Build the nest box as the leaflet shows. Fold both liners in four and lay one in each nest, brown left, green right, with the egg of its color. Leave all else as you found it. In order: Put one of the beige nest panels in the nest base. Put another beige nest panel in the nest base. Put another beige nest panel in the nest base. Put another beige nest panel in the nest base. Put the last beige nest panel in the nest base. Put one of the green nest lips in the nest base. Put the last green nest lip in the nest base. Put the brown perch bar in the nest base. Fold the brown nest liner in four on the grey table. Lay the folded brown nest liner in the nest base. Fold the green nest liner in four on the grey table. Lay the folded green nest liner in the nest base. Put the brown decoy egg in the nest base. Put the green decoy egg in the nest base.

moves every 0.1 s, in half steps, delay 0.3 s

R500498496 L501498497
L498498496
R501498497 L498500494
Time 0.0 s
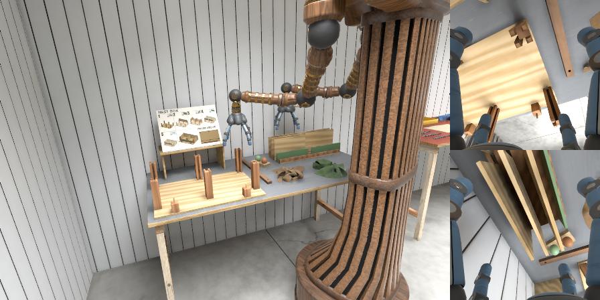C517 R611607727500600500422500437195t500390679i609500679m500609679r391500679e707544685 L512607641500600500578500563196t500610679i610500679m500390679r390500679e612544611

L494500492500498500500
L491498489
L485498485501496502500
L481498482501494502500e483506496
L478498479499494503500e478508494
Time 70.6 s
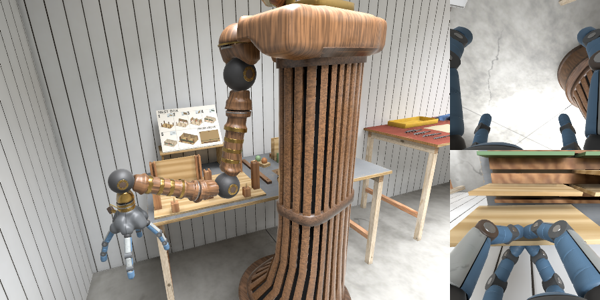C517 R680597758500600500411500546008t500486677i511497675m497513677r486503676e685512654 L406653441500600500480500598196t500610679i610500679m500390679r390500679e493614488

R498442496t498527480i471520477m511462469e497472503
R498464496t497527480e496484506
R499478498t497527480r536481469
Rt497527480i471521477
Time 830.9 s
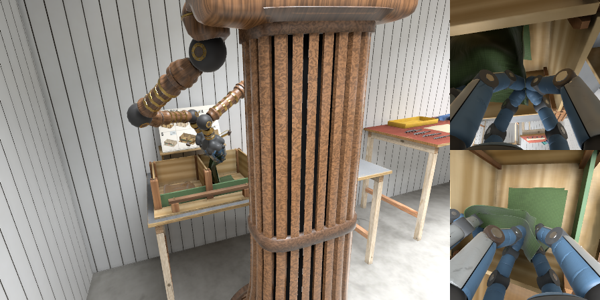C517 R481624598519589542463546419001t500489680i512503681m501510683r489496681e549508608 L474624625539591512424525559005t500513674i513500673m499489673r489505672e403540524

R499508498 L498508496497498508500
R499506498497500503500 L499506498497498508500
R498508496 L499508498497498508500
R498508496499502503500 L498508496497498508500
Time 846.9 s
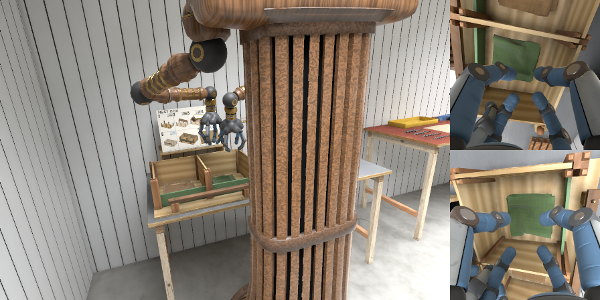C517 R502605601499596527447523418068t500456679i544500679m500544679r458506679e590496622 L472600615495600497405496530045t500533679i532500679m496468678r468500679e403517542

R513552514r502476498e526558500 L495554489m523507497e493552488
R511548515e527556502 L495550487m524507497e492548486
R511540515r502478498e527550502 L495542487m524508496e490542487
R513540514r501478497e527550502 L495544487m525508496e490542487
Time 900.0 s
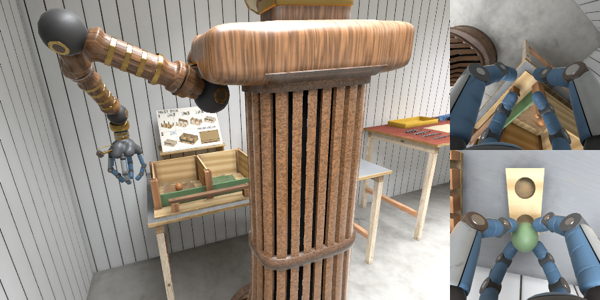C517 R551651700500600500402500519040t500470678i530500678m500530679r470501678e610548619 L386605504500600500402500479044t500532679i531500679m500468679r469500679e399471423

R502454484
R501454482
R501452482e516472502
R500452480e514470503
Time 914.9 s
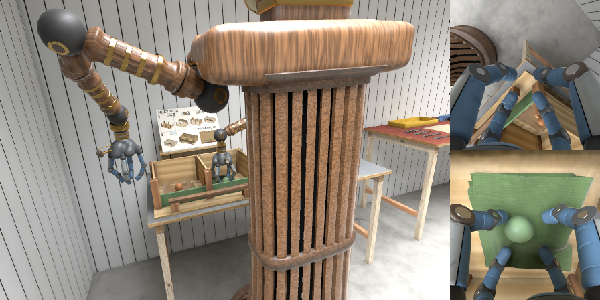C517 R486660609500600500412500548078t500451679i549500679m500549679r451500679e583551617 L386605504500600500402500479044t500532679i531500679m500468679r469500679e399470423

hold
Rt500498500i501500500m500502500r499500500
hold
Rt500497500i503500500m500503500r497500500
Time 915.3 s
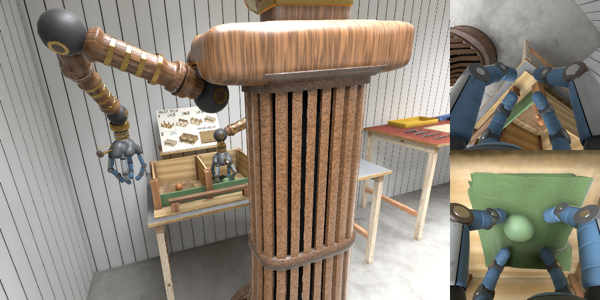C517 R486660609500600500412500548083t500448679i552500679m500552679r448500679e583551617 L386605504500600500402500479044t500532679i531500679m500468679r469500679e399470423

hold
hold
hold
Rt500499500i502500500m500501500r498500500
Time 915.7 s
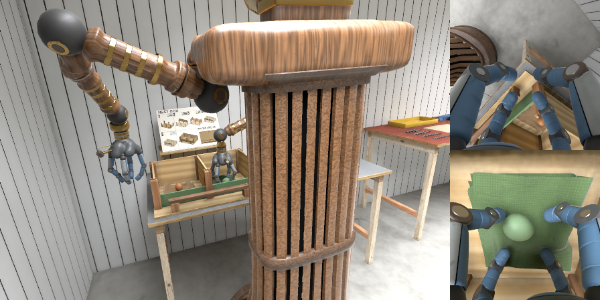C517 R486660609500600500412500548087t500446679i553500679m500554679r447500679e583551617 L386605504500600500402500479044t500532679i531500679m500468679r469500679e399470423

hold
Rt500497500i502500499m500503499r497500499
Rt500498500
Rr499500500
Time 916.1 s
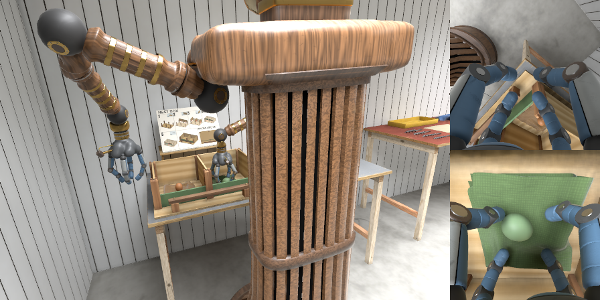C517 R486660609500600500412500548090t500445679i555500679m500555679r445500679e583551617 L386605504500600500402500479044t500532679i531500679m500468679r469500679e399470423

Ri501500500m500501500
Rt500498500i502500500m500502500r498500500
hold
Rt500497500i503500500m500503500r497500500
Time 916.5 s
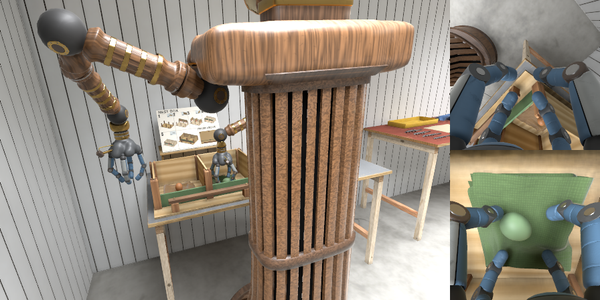C517 R486660609500600500412500548095t500443679i557500679m500558679r442500679e583551617 L386605504500600500402500479044t500532679i531500679m500468679r469500679e399470423

hold
Rt500497500i503500500m500503500r497500500
Rt500498500r498500500
Rt500497500i503500500m500503500r497500500
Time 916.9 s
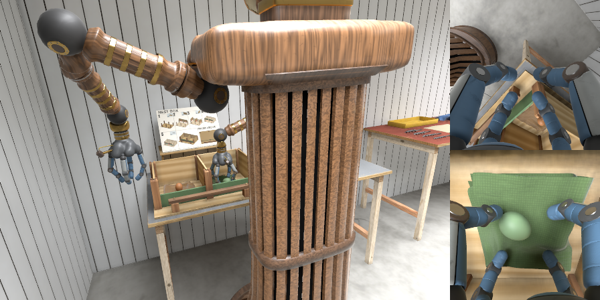C517 R486660609500600500412500548099t500440679i559500679m500559679r440500679e583551617 L386605504500600500402500479044t500532679i531500679m500468679r469500679e399470423

hold
hold
hold
hold
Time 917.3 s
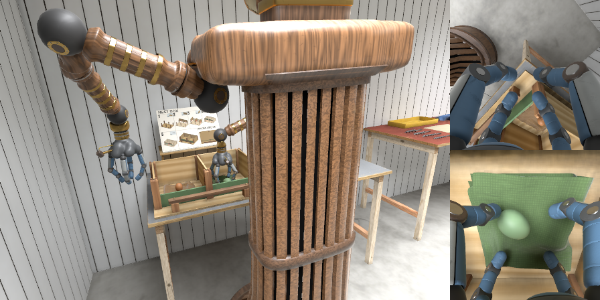C517 R486660609500600500412500548105t500437679i562500678m500562678r438500679e583551617 L386605504500600500402500479044t500532679i531500679m500468679r469500679e399470423

hold
hold
hold
hold
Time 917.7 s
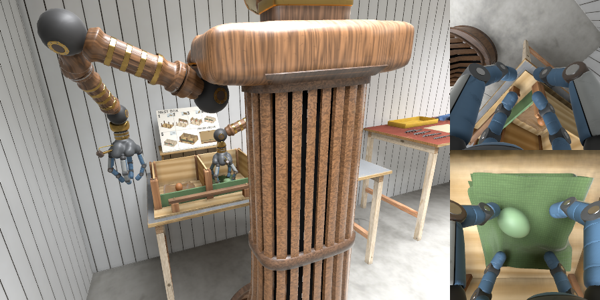C517 R486660609500600500412500548107t500436679i563500678m500563678r437500679e583551617 L386605504500600500402500479044t500532679i531500679m500468679r469500679e399470423

hold
Rt500494500i506500500m500506500r494500500 Lt500505500i506500500m500495500r494500500
Rt500491500i510500500m500509500r491500500 Lt500511500i512500500m500489500r489500500
Lt500515500i516500500m500484500r484500500
Lt500517500i518500500m500482500r482500500
Lt500517500i518500500m500482500r481500500
Lt500512500i513500500m500487500
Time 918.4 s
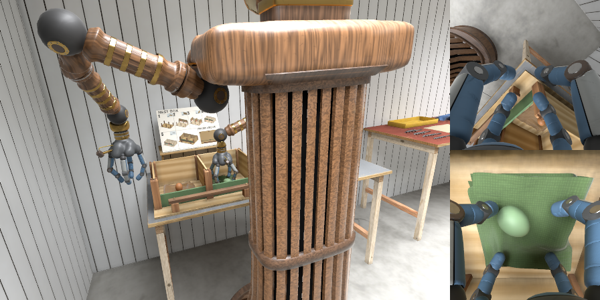C517 R486660609500600500412500548117t500431679i568500679m500568679r432500679e583551617 L386605504500600500402500479053t500537679i536500679m500464679r464500679e399470423

hold
hold
hold
hold
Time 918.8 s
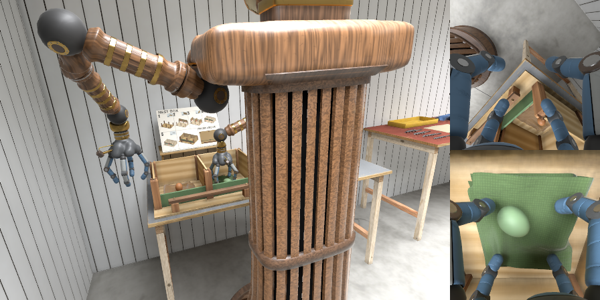C517 R486660609500600500412500548125t500428679i572500678m500572678r428500679e583551617 L386605504500600500402500479095t500558679i557500679m500443679r443500679e399470423

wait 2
R504496498
hold
R502496499
R502496499
R502494499
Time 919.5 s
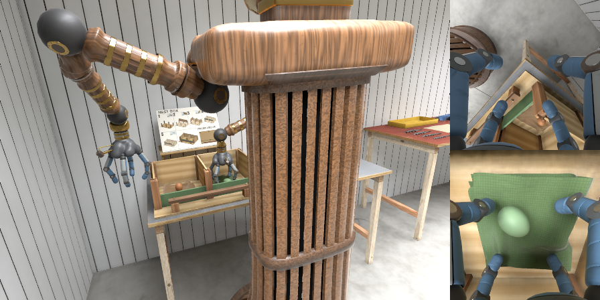C517 R486660609500600500412500548125t500428679i572500678m500572678r428500679e583551617 L386605504500600500402500479100t500559679i559500679m500441679r440500679e399470423

R502492499501498502500
R502488499
R504484498
R503480497
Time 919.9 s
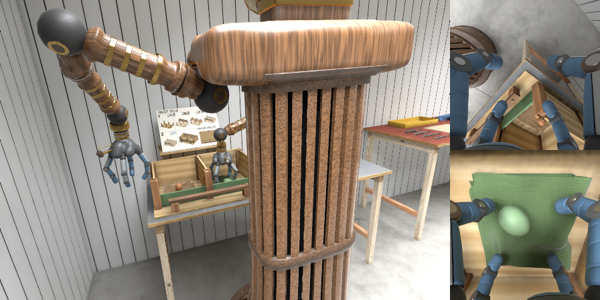C517 R486659609500600500412500547125t500428679i572500678m500572678r428500679e583551617 L386605504500600500402500479100t500559679i559500679m500441679r440500679e399470423

R501478497
R502476499
R502474499
R502470499
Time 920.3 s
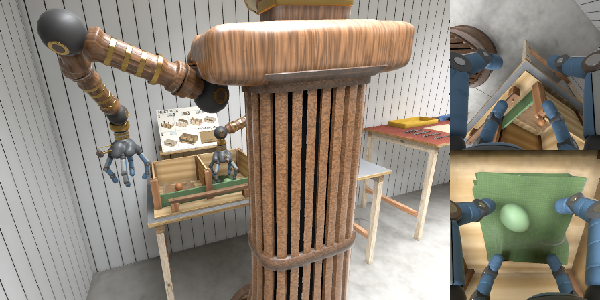C517 R486656609499600500412499547125t500428679i572500678m500572678r428500679e584549618 L386605504500600500402500479100t500559679i559500679m500441679r440500679e399470423

R502464499e498478505
R504458498e496472506
R504450498
R504444498
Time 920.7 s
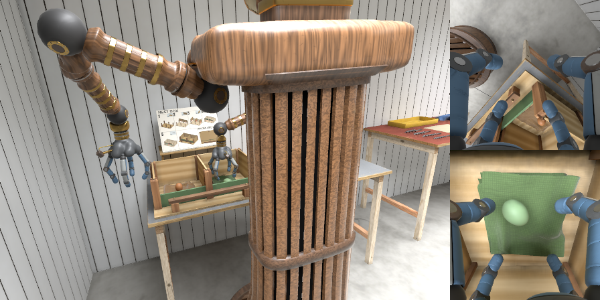C517 R486650609499600500412499547125t500427679i572500678m500572678r428500679e585547619 L386605504500600500402500479100t500559679i559500679m500441679r440500679e399470423

R502440499
R502438499e498468505
R502438499e498464505
R502452499e497474503
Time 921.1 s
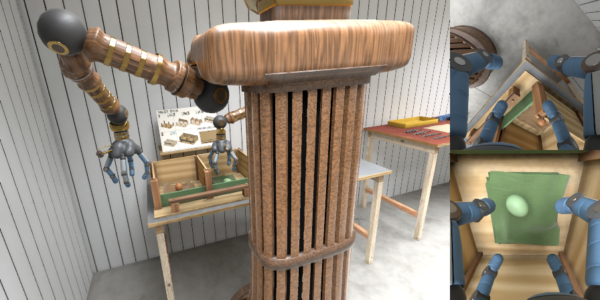C517 R486639609499600500412499547125t500427679i572500678m500572678r428500679e586540620 L386605504500600500402500479100t500559679i559500679m500441679r440500679e399470423

R504478498
hold
hold
hold
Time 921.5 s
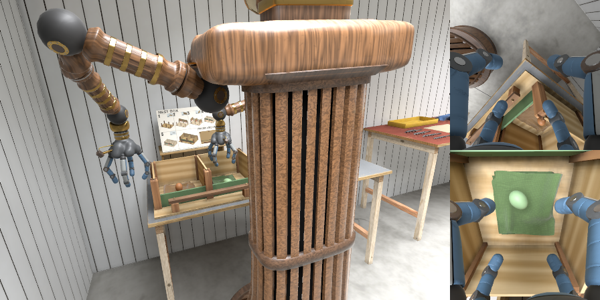C517 R486628609499600500412499547125t500427679i572500678m500572678r428500679e587533622 L386605504500600500402500479100t500559679i559500679m500441679r440500679e399470423

hold
R503472497
R502446495
R503438492502500499500e502464504
R505440487503500501500e499464503
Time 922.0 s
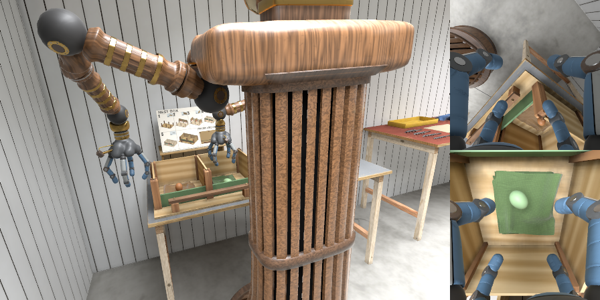C517 R486628609500600500412500547125t500427679i572500678m500572678r428500679e588533622 L386605504500600500402500479100t500559679i559500679m500441679r440500679e399470423

R507440480504500500500e503464503
R510442472504500500500e501462502
R511446465505500502500
R510448463507500501500
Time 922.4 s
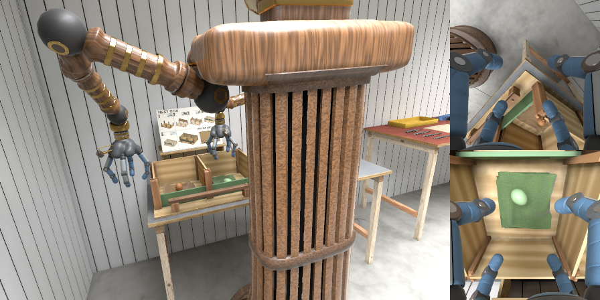C517 R486616608499600501412498547125t500427679i572500678m500572678r428500679e589526623 L386605504500600500402500479100t500559679i559500679m500441679r440500679e399470423

R512452456507500501500
R512456447507500501500
R516464439508500503500e490472498
R515470433508500503500e483470496
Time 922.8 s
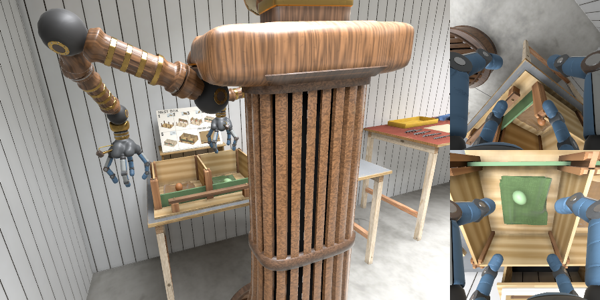C517 R488604601498600506412495547125t500427679i572500678m500572678r428500679e590518623 L386605504500600500402500479100t500559679i559500679m500441679r440500679e399471423

R518476429507500501500
R519478427507500501500
R517480423507500501500
R517480423507500501500e457480492
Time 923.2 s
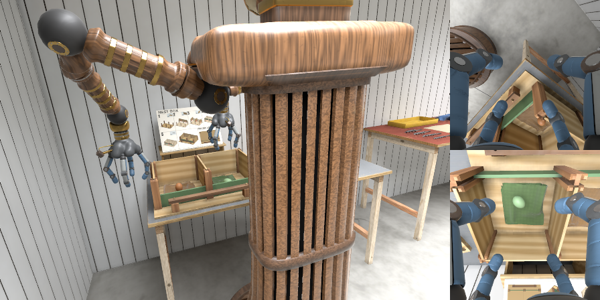C517 R491595587495599513412489546125t500427679i572500678m500572678r428500679e587510622 L386605504500600500402500479100t500559679i559500679m500441679r440500679e399471423

R517480423510500502500e452474490
R518480425510500502500e446478486
R520480424507500501500e445482484
R518478425507500501500
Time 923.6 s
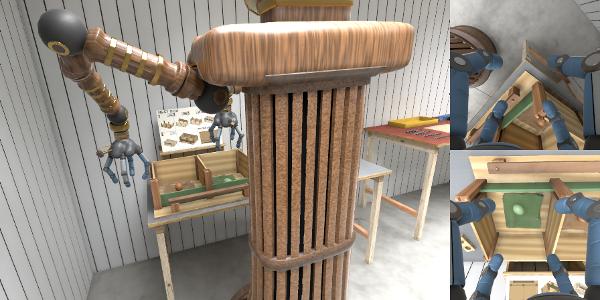C517 R494591573494598519412486546125t500427679i572500678m500572678r428500679e581507621 L386605504500600500402500479100t500559679i559500679m500441679r440500679e399470423

R518480429507500501500
R516482435505498502500
R511486450504498500500
R509490464504500500500
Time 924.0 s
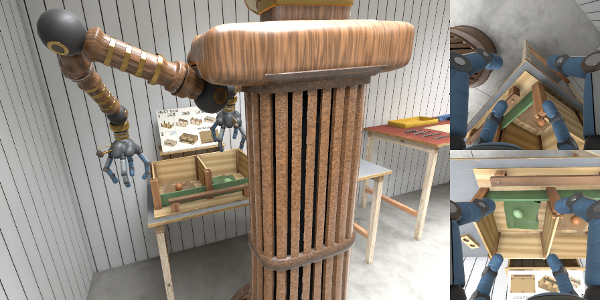C517 R497587556492596526413481545125t500427679i572500678m500572678r428500679e569502617 L386605504500600500402500479100t500559679i559500679m500441679r440500679e399470423

R508494477
R506496489
hold
hold
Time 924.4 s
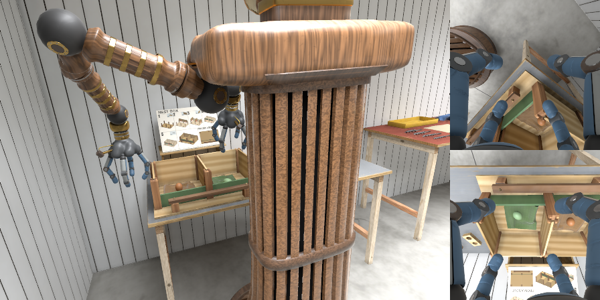C517 R499583545491595530413478544125t500427679i573500678m500572678r428500679e557500613 L386605504500600500402500479100t500559679i559500679m500441679r440500679e399470423

hold
hold
hold
hold
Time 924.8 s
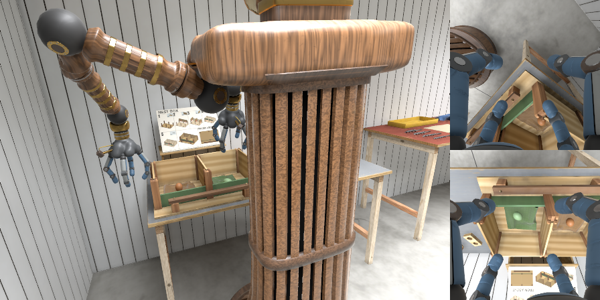C517 R500583544491595530413478544125t500427679i573500678m500572678r428500679e557500612 L386605504500600500402500479100t500559679i559500679m500441679r440500679e399470423

hold
hold
hold
hold
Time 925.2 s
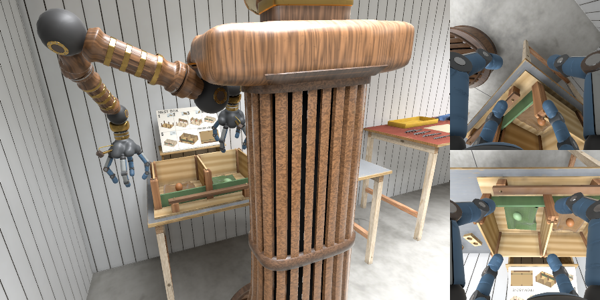C517 R500583544491595530413478544125t500427679i573500678m500572678r428500679e557500612 L386605504500600500402500479100t500559679i559500679m500441679r440500679e399470423

hold
hold
hold
hold
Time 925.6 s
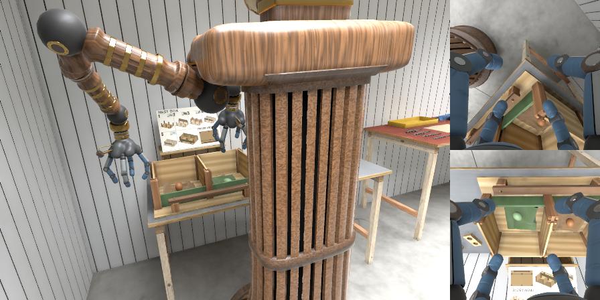C517 R500583544491595530413478544125t500427679i573500678m500572678r428500679e557500612 L386605504500600500402500479100t500559679i559500679m500441679r440500679e399470423

done
